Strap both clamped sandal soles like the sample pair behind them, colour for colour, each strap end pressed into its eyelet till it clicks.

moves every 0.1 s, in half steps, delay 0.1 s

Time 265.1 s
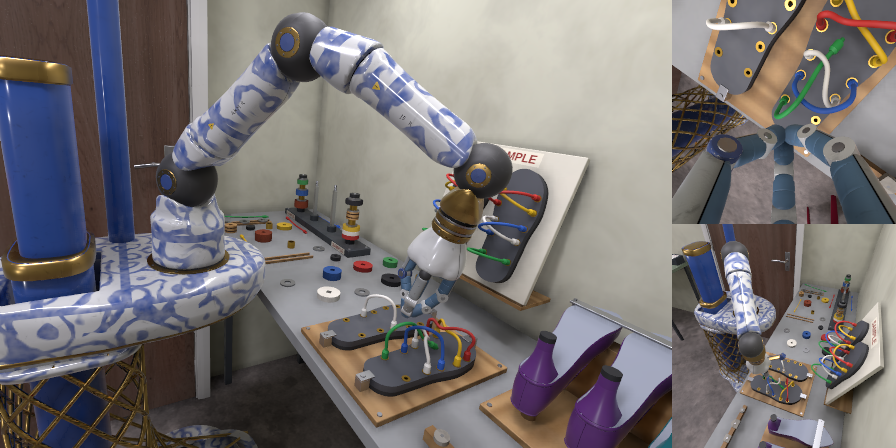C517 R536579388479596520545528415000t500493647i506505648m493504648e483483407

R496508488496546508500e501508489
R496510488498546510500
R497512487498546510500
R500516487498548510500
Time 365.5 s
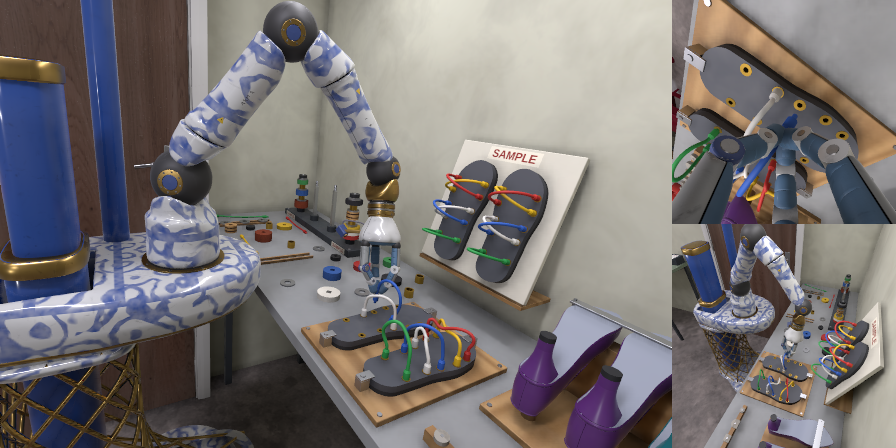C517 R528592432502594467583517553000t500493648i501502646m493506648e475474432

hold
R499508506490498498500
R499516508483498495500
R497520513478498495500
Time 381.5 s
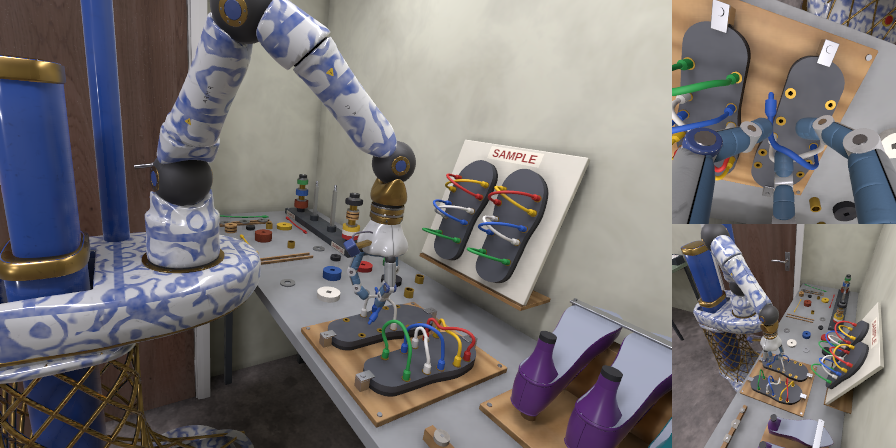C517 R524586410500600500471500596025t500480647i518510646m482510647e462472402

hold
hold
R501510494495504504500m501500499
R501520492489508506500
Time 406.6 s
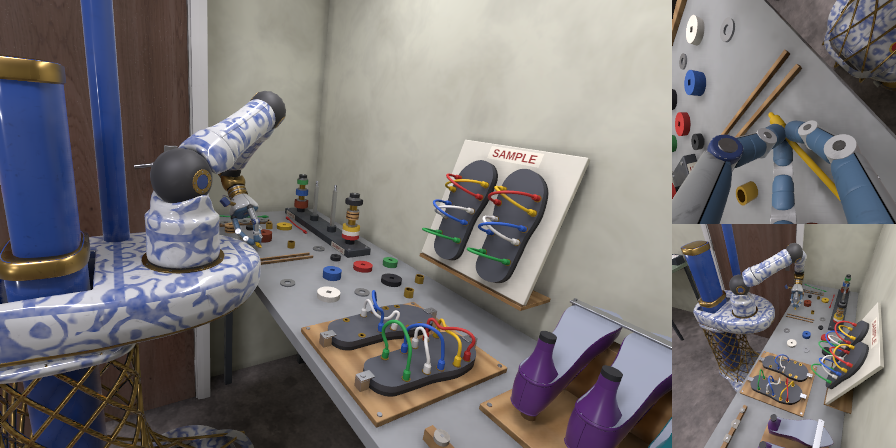C517 R445602521547572449452569553002t500492647i509504649m491504649e454507503

R541406464514520514500t500511494i483492489m517492489
R558420450521524516500t500523486i468484474m531484474e554408389
R569436439524526517500t500532475i458478456m542478456
R576456432523526515500t500533473i457478451m543478451
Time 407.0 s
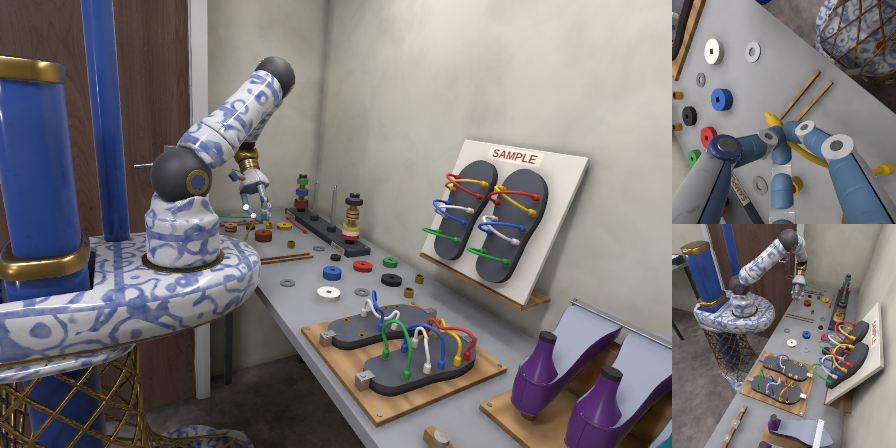C517 R452583515534581453453559566000t500495645i508502648m492502648e462487485

R581468429523526515500t500531474
R584478426521524514500
R584484426520522512500t500529476e493454387
R583488424519520508500e485464399
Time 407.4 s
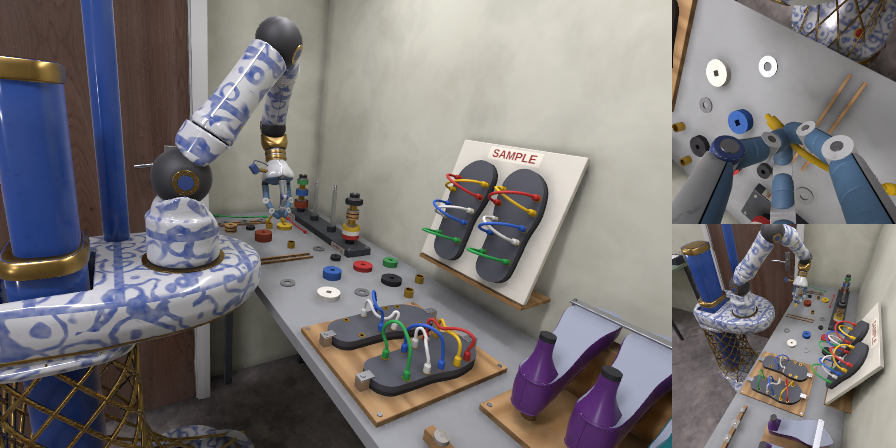C517 R468577500517591463461541582000t500498644i507503648m493503648e466473458

R583490424518518506500
R583494424518516506500
R584496423518518506500
R584496423518518503500
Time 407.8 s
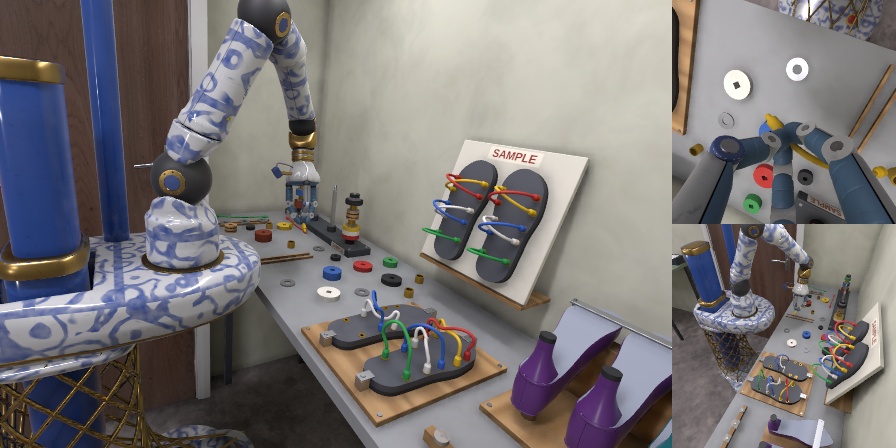C517 R484575485508596474471527592000t500498644i507503648m493503648e461466439

R583496424518516503500
R583496424517516502500e500500446
R584498423517516502500
R582500423517516502500
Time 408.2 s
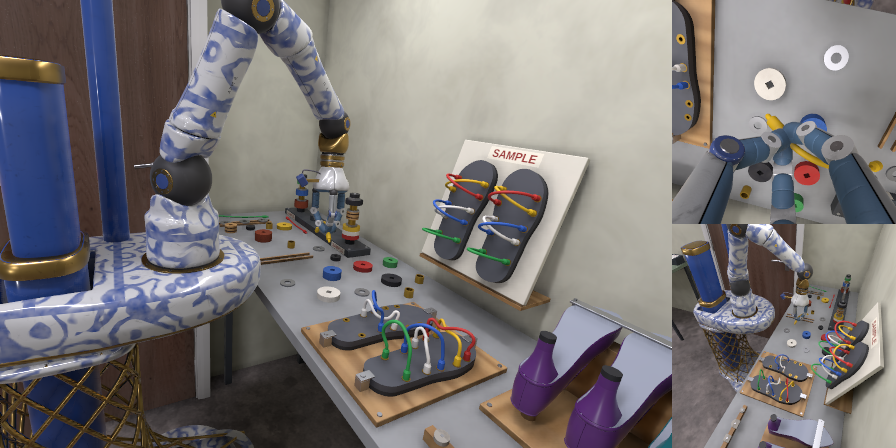C517 R501574470502599487482513597000t500498644i507503648m493503648e459464427

R580500424520518502500
R582500423520518502500
R582500423521518501500
R580500424522520498500
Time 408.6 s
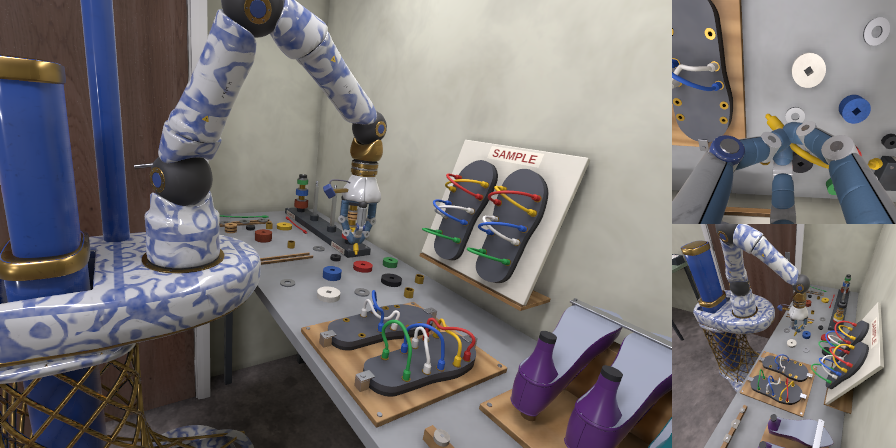C517 R518574454499600501494499600000t500498644i507503648m493503648e463468415

R580500424524522498500e523538427
R580504421526524497500e524546421
R579510423529526497500
R574522426532524495500
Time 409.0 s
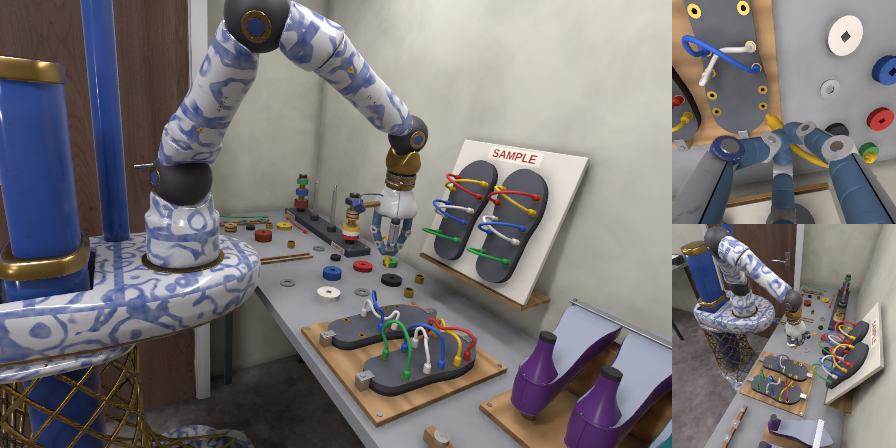C517 R535575439501598518509482598000t500499644i507503648m493503648e468476400

R571536432535520492500
R555554444532512492500
R536568462528506493500
R519566482516502495500
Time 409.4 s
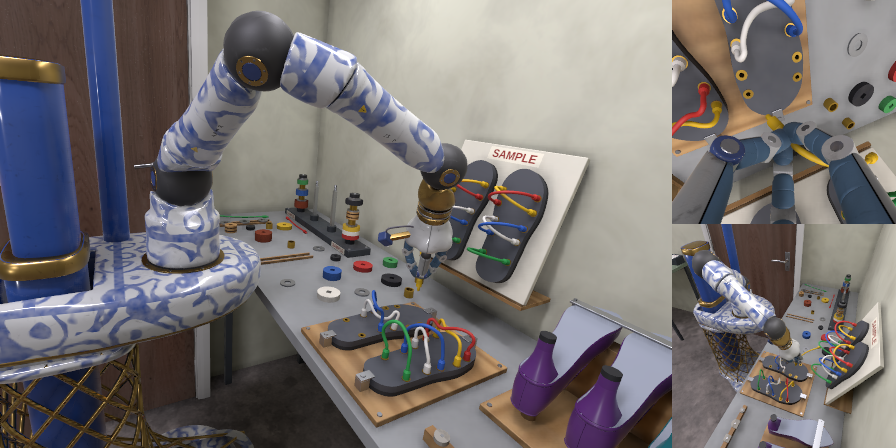C517 R549582425508591540521459589000t500499644i507503648m493503648e473490383

R508558494
R503534500500500497500
hold
hold
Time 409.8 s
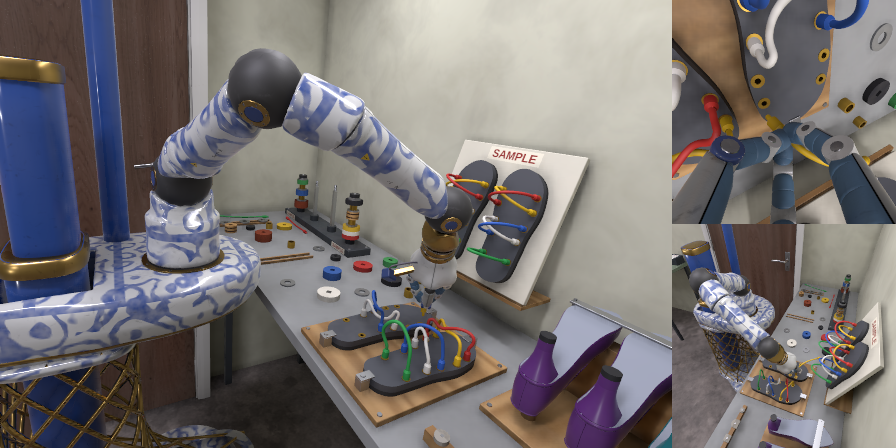C517 R552593423511588547521452585000t500499644i507503648m493503648e476500377

hold
hold
hold
hold
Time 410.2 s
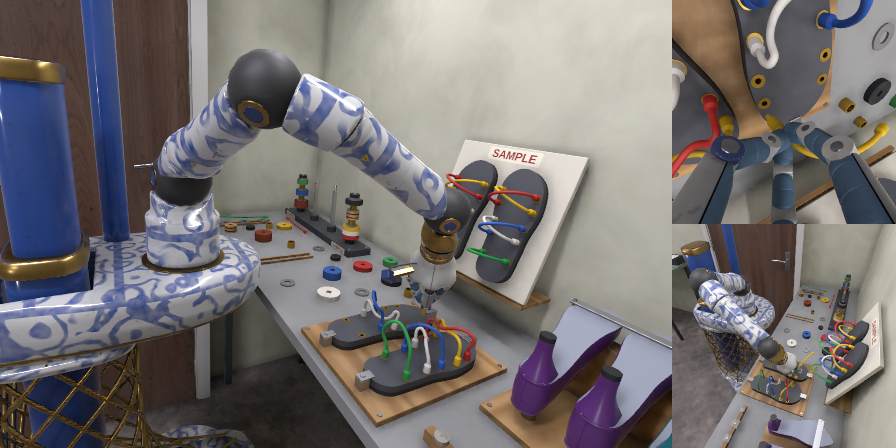C517 R552593423511588547520452585000t500499644i507503648m493503648e476500377

hold
hold
hold
hold
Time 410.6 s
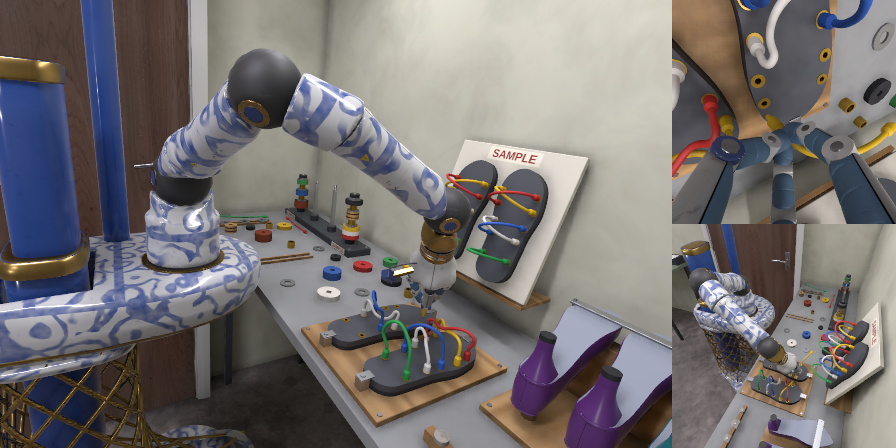C517 R552593423511588547520452585000t500499644i507503648m493503648e476500377

hold
hold
hold
hold
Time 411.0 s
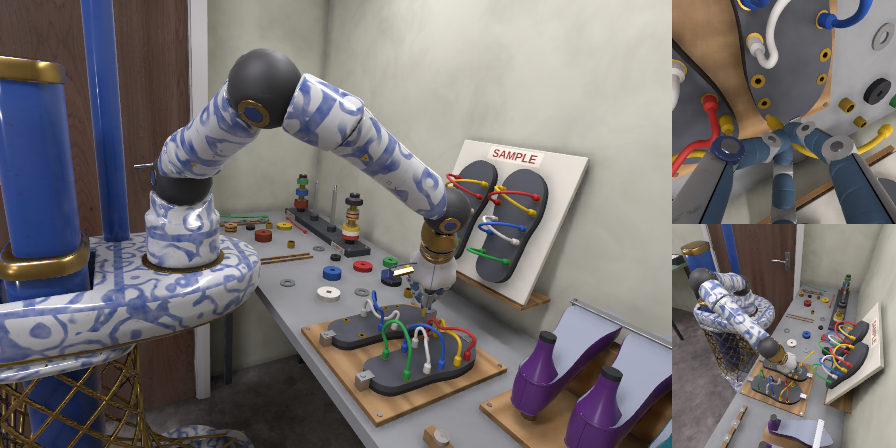C517 R552593423511588547520452585000t500499644i507503648m493503648e476500377

hold
hold
hold
hold
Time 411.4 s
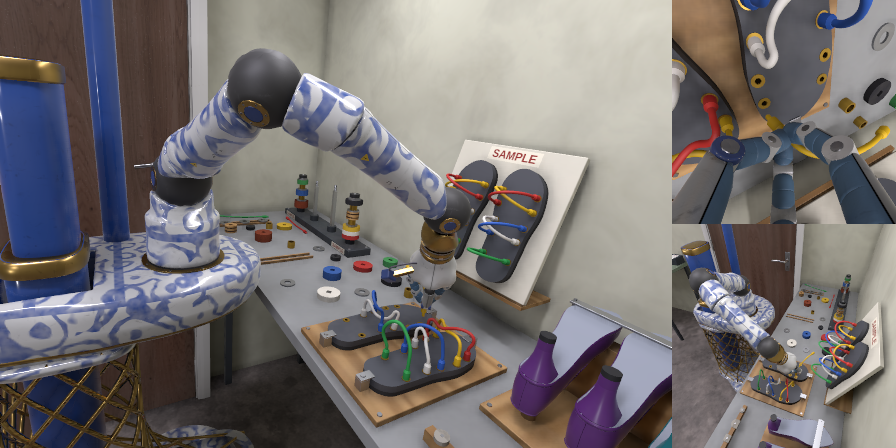C517 R552593423511588547520452585000t500499644i507503648m493503648e476500377

hold
hold
hold
hold
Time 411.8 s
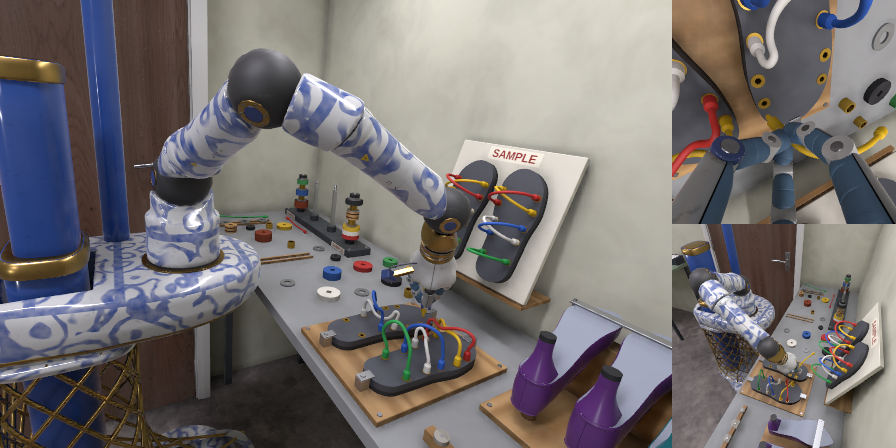C517 R552593423511588547520452585000t500499644i507503648m493503648e476500377

hold
hold
hold
hold
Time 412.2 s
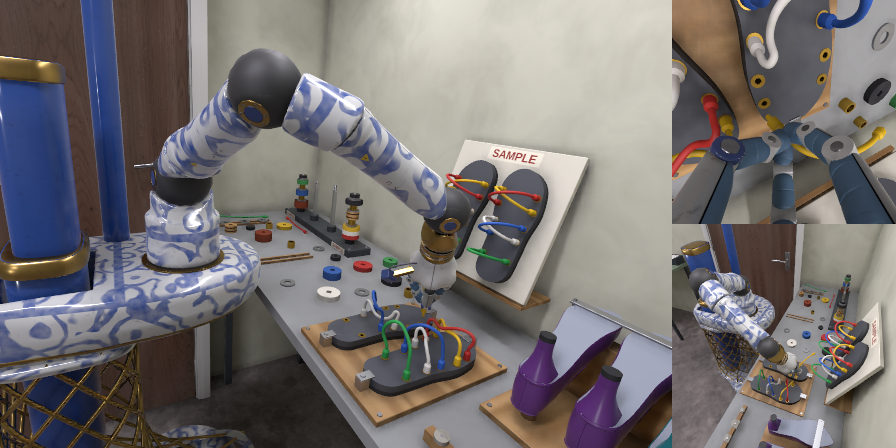C517 R552593423511588547520452585000t500499644i507503648m493503648e476500377

hold
hold
R499514498507500505500
R497526500511498507500
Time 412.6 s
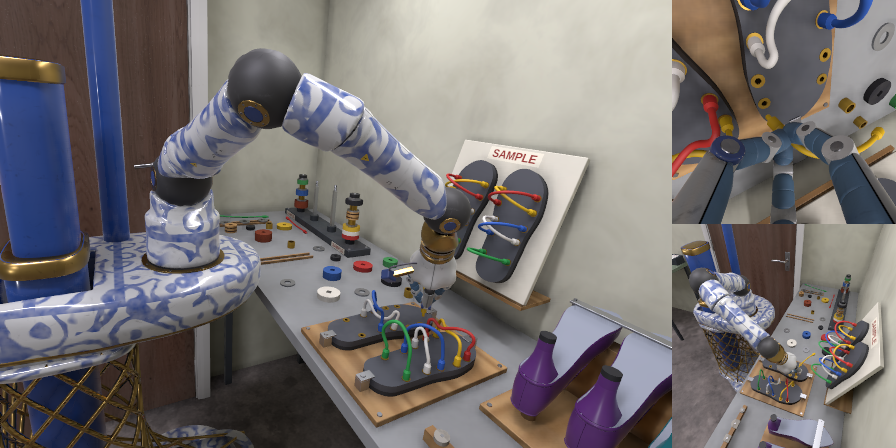C517 R552593423511588547520452585000t500499644i507503648m493503648e476500377

R500526500509498505500
R500516503
R501512504
R503512503
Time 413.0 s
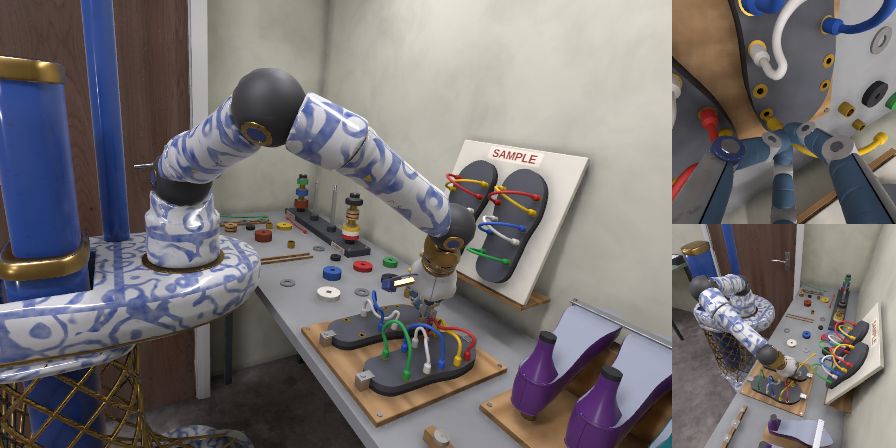C517 R552598423508585552521448583000t500499643i507503648m493503648e478506375

R503512500
R499512498
R499512496490500500500
R499508496480500504500
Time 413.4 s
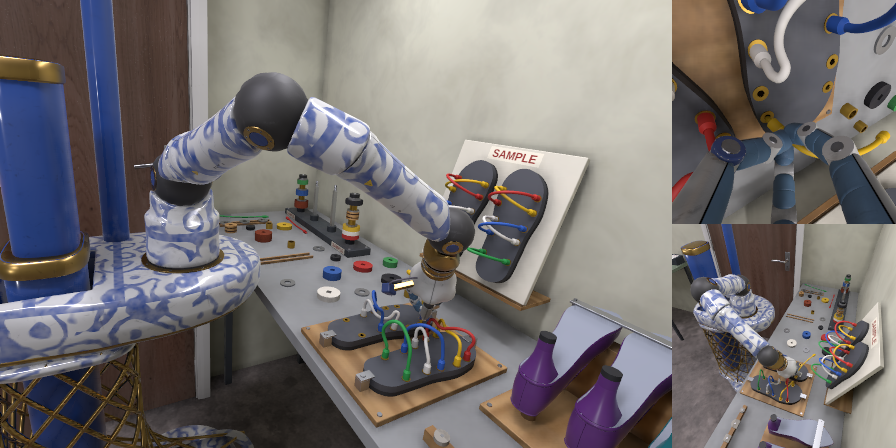C517 R552599424508585552521448583000t500500643i507504648m493504648e478507375

R500504497474500503500t500527477
R500504497473500504500
R499506496473500504500
R500506497475500505500
